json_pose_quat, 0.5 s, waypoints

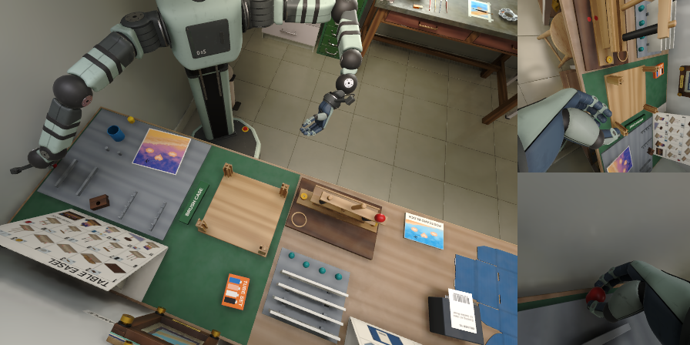R 227 -728 51, 2 -34 -94, -100 -8 0, 19, tips 13 23 104, 20 55 105, 5 55 105, -9 34 49. L 512 223 243, 13 -99 -4, -35 -9 93, 20, tips 12 -23 105, 18 -55 105, 3 -55 105, -10 -56 102. Base. Camera 920 -126 962, -38 17 -91, 34 94 3
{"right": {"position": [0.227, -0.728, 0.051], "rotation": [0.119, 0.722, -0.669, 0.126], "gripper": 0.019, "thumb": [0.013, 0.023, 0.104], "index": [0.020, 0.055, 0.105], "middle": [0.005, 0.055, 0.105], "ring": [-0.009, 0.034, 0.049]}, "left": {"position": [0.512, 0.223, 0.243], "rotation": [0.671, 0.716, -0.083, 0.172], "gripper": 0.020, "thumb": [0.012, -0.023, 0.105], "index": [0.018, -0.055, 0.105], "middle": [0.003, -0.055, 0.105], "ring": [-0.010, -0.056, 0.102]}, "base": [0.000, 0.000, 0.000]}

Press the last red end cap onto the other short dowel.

{"right": {"position": [0.226, -0.728, 0.066], "rotation": [0.120, 0.722, -0.669, 0.126], "gripper": 0.004, "thumb": [0.014, 0.038, 0.100], "index": [0.019, 0.047, 0.103], "middle": [0.005, 0.047, 0.102], "ring": [-0.009, 0.036, 0.047]}, "left": {"rotation": [0.672, 0.716, -0.083, 0.172], "gripper": 0.019, "index": [0.018, -0.056, 0.105]}}
